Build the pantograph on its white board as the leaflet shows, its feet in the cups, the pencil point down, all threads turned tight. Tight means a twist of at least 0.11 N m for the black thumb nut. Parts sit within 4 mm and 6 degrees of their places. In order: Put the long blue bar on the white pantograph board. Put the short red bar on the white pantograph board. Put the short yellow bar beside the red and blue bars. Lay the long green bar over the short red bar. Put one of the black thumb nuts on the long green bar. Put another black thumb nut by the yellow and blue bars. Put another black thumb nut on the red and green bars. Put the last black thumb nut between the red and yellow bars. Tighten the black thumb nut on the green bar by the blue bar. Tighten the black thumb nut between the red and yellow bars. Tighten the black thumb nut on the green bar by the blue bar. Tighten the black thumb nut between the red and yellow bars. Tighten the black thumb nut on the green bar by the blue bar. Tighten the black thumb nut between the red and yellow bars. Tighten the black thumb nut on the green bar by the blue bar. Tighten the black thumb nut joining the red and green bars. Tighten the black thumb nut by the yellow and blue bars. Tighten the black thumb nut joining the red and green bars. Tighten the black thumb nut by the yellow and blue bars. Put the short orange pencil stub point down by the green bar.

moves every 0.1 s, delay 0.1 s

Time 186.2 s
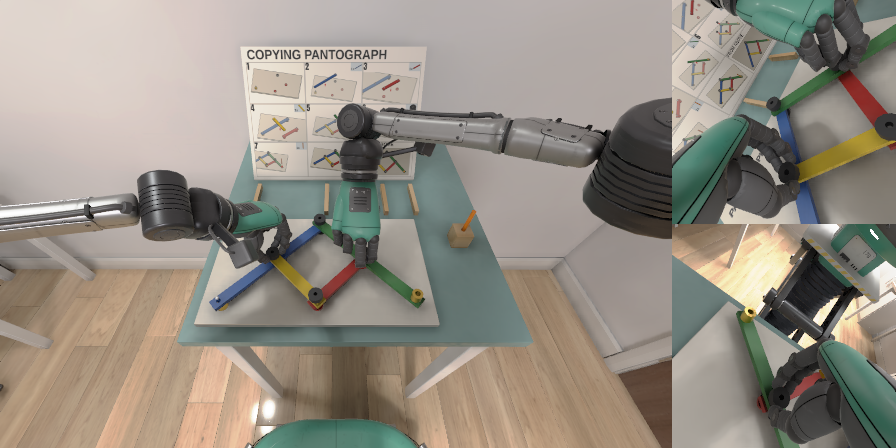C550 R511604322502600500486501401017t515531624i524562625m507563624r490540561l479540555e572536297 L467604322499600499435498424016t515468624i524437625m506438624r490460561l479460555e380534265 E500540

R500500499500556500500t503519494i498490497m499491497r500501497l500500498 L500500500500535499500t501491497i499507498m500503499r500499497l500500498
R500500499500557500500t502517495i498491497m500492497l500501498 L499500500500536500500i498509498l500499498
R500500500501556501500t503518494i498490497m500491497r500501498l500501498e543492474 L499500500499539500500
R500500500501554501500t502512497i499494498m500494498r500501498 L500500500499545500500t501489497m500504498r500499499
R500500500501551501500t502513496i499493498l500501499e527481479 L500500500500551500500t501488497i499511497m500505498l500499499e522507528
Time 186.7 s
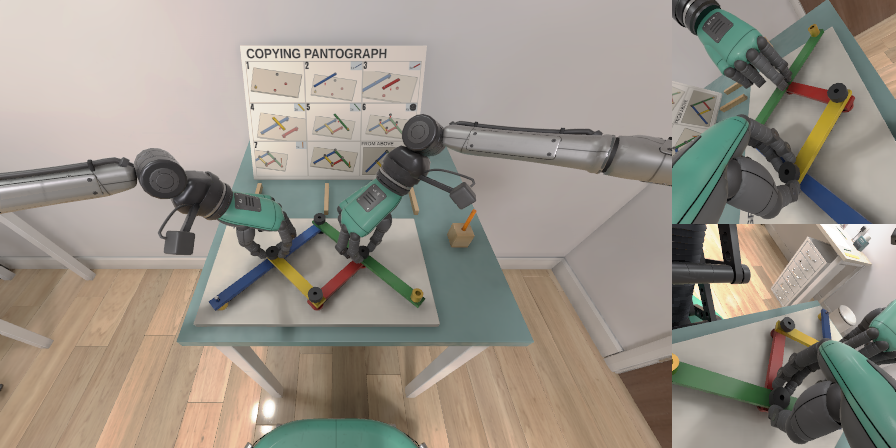C550 R511604321502600500406502466016t515531623i523562625m506563625r490541558l479541552e597533284 L466603323499600499401499485017t516469624i524436626m506437625r490459557l478459552e383534270 E500540

R500500500500547501500t503514496m500493497r499501499l500501499 L500501500500556499500r500499499
R500500500500542501500t503518494i499490497m500490496r499501499 L500500501499558499500r500499499
R499500499500538501500t503517495m500491497e506485493 L500500500499559500500i498509497r499499499e540504535
R499500499500536500500t503516495i498491497e505496495 L500500500500559500500t501490497i498508497m500503499r499498499
R499501499500537500500 L500500500500559500500t501491497i498507497
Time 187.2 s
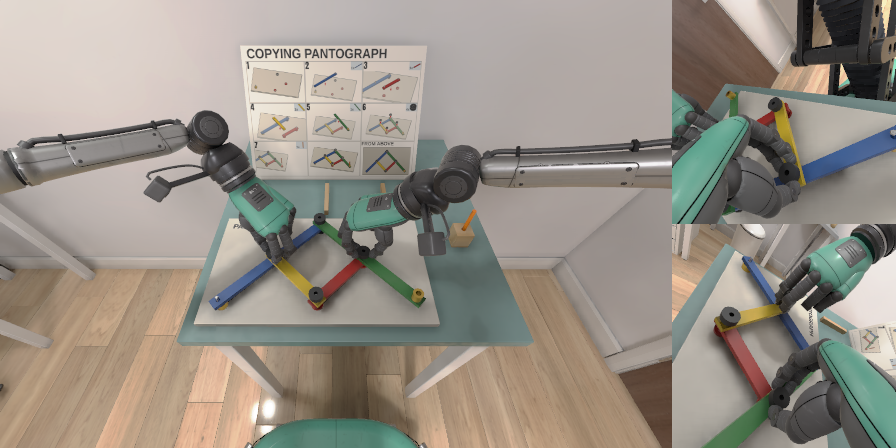C550 R511604321502600500406502534016t515531624i524561625m507563625r490542556l478542551e603525279 L467603323500600500425500566016t515469624i524437626m506438624r490458556l478458551e397537283 E500540

R499501500500539500500t503515496i498493498m499492497 L500500500500558500500i499507498m500502500r500499500
R499501500500544500500t503514496m499493497 L500500500500558500500t500490497i499508498m500503499e537496519
R499500500501549500500t503513496i499494498r500501500 L500500500501558501500t501485496i499510497m500505498
R499500501501553500500e475513522 L500500500501558501500e528490511
R500500501501552500500t504513497m500494498 L501500500500555501500e523482508
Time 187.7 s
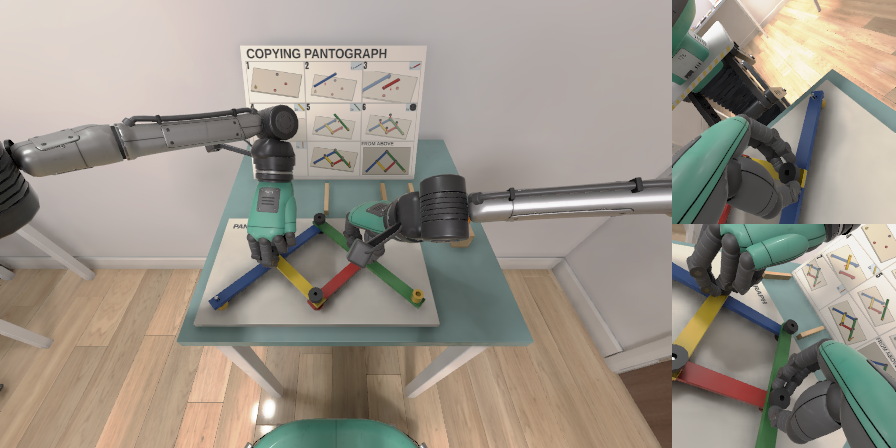C550 R511604321501600499452501588016t514530624i523561625m506563625r490543556l478542551e602530281 L467603323501600500518500598017t516469624i524437625m506438625r490457556l478458551e416536295 E500540

R499500500501535499500 L500500500500536500500t501486496m500504499
R500500500500515499500 L500500500500515500500t501488496i498509497m500503499
Ri499493498m500493497 Lt500489497i498508498
Lt500490497
Rt502507498i499496499m500496498 Lm500502499
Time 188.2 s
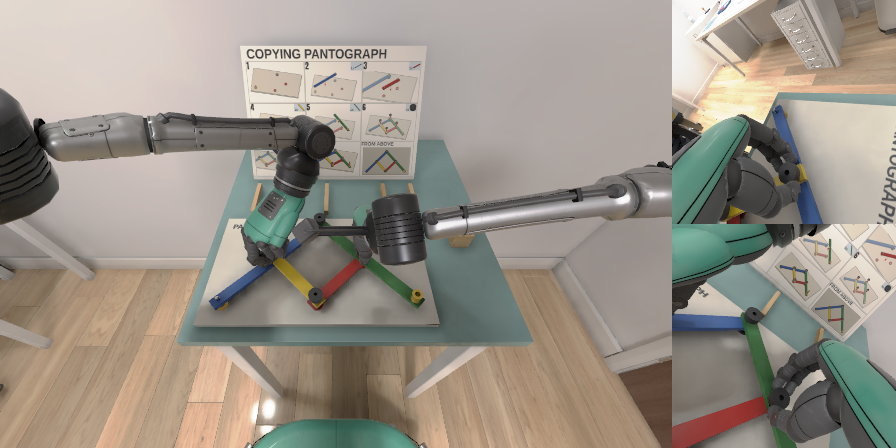C550 R511604322501600500500500600017t515530624i524561625m506563625r490543556l478542551e593533288 L467603323500600500565500576017t515469624i524437626m506438625r490457556l478458551e422532297 E500540

Rt501505498i499497499m500497499 Lt500493498i499506498
Rt500502500i500499500m500499500 Lt500497500i500502500m500501500
Rt500501500i500501500m500501500 Lt500501500i500499500m500499500
Rt500499500m500501500 Lt500501500i500499500
R500500500500497500500t500499500i500502500m500502500 L499500500500497500500t500502500i500498500m500498500e500497500
R500500500500478500500t500498500i500503500m500502500 L499500500500478500500t500502500i500497500m500497500e495500499
R501499499499457499500t501496500i500506500m500505500r500499501l500499501e529489479 L499499500501457500500t500504500i500495500m500495500r500501501l500501501
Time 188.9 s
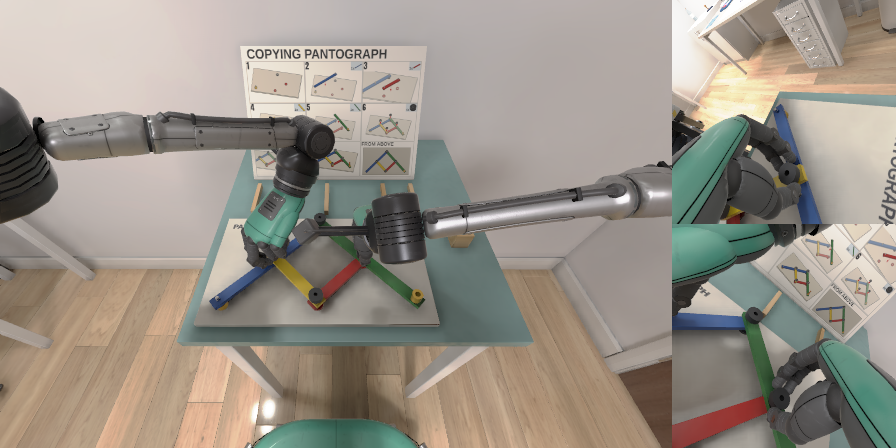C550 R511604322501600500496500600021t515528624i524563625m506565625r490543556l478542551e593533288 L468604323500600500562500579021t515472624i524435626m506436625r490457556l478458551e422531297 E500540

R502499499499447499500t500496500r500500503 L499499500500445500500t500504500r500500503
R501498500500447500500r500498506l501498505e521484481 L499498500500444500500m500497501r500501505l501502505
R500499500500453501500t500499500r500499503l501499503 L499500500500447500500t500501500r500503505l501501504
R500499501500459502500r500498506l501499506e502481496 L499500500500450500500m500499500r500502506l501502504e468501484
R500499501500463501500 L499499500500452499500i499500500l501502503
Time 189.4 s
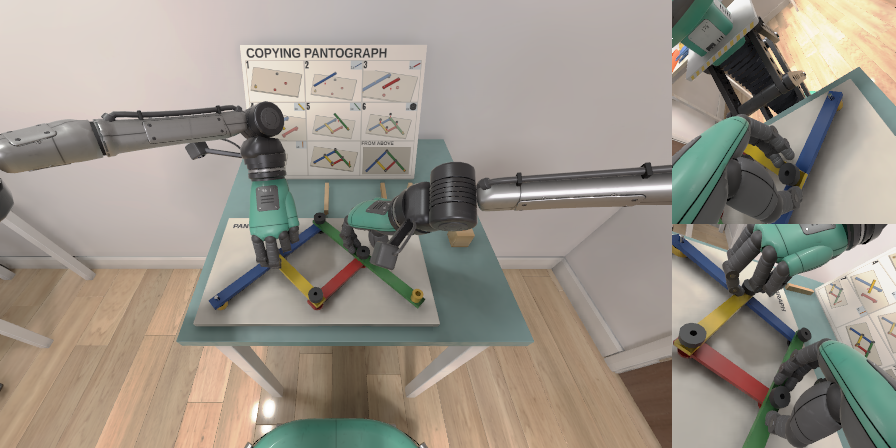C550 R511604321503600499418503557030t515524624i524569625m506569625r490541561l479540555e604525279 L467603323499600500467500594030t515476624i524430626m506431626r490460562l479461555e408534291 E500540

R500498502500465501500r500499505l500499504 L499499500500452499500l501501503
R500499501499464500500r500500502l500500502e495508506 L499500499500452500500r500500502e464498475
R500500501500460500500r500500501 L499500499500452500500
R500500500500456501500 L499499499501452500500l500499501
R500500499499451501500e480520517 L499499499501450500500e469492469
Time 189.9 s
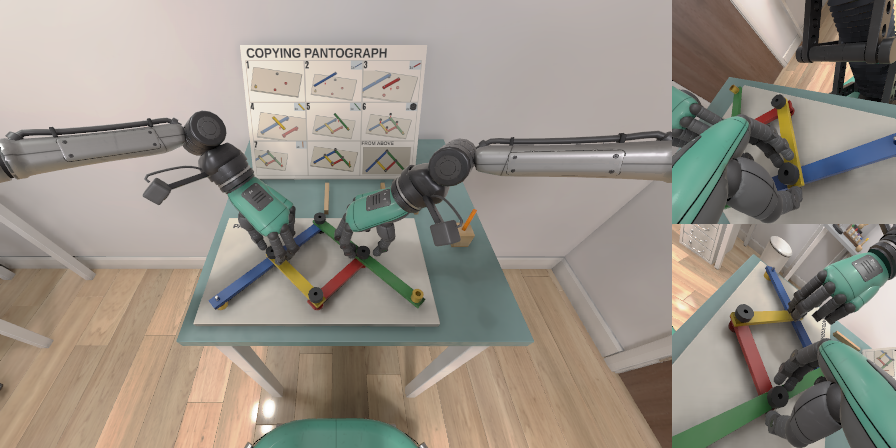C550 R511604321503600500400503493030t515524624i524569625m506569625r490540566l478539559e600529282 L467603323499600499408499538030t515476624i523430626m506431625r490460566l479462559e391533278 E500540

R500499500499448500500 L499500499501448500500
R499499500500448500500 L500499499501450500500l500500501
R499500500500451500500e462507522 L500500498501456499500e486488480
R499500500500454500500 L501499498500460499500
R500499501500454499500 L501499498500462500500e493500489
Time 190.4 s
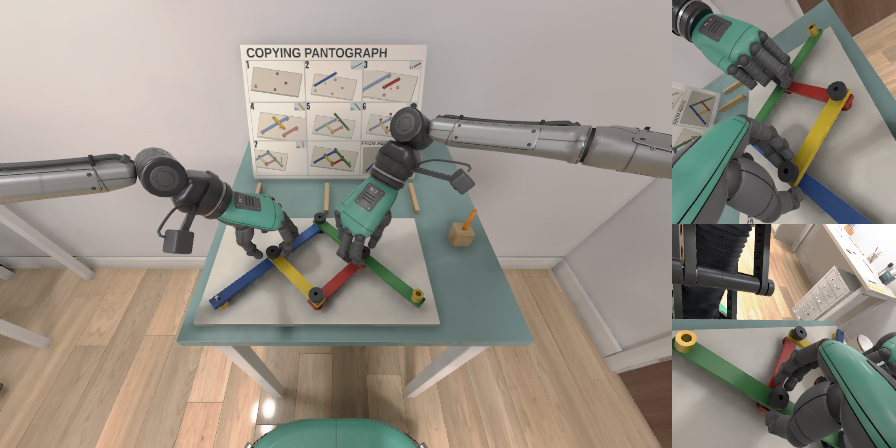C550 R511603321501600500435501424030t515524624i524569625m506569625r490540566l478539559e587534291 L466603323499600500406499465030t515476624i523430626m506431625r490460566l479461560e382529268 E500540

R500500500500453499500 L501499499500462500500e494515491
R500500500500451499500 L501500500500459500500e496526494
R500501500500449499500 L500500501501454500500
R500500501500447499500e463493507 L500499501501449500500
R500500501501444499500 L501498501501445501500e518516525
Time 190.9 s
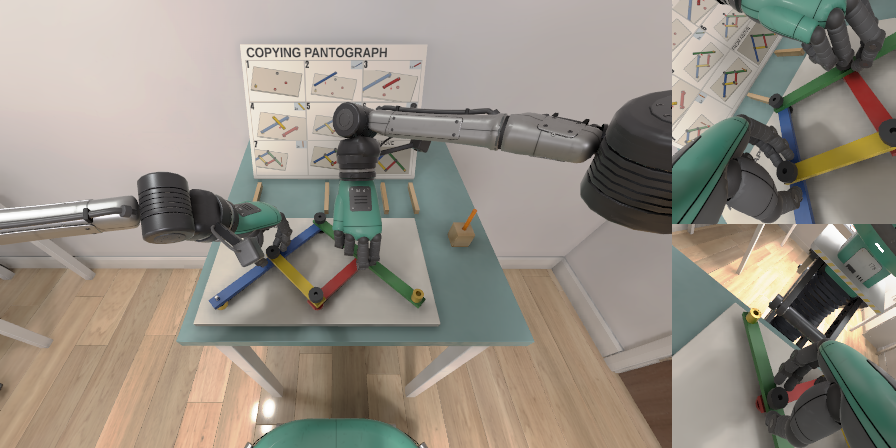C550 R511603322501600499523499403030t515524624i524569625m506569625r490540566l478539559e565534299 L467603322500600498461498408030t515476624i523430626m506431625r490460566l479461560e381536266 E500540

R500499501501453499500 L501499501501453501500
R500500500500473499500 L501500500501473501500
hold
hold
hold
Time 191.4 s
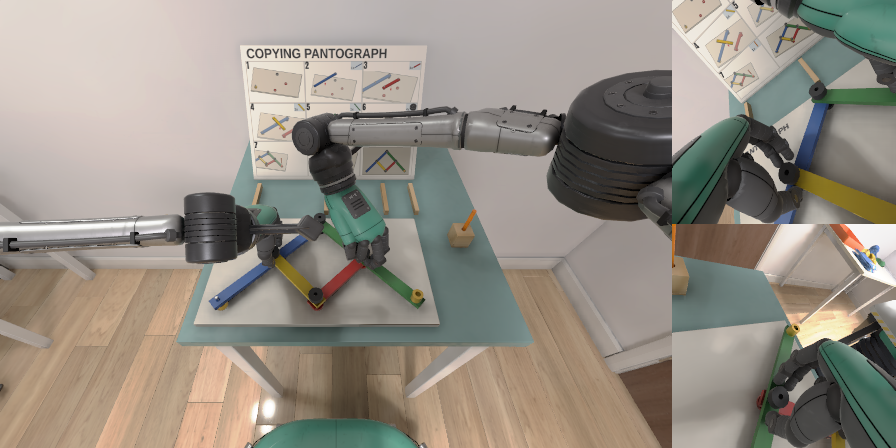C550 R511603322501600499562498421030t515524624i524569625m506569625r490540566l478539559e559532299 L467603322500600499503499400030t515476624i523430626m506431625r490460566l479461560e387540274 E500540

R500500500501500500500t500505500i500495500m500495500 Lt500495500i500507499m500504500
hold
R501500500501500500500i500495500m500495500 Li500506500m500504500
Rt500504500i500495500m500495500 L500500500t499500500i501500500m500499500
Rt500504500m500499500 Lt501491498i499504499m500503499r500500499l500500499
R500500500500504500500t500501500 L500500500499503500500t502481494i499509497m500508497r500500497l501500497
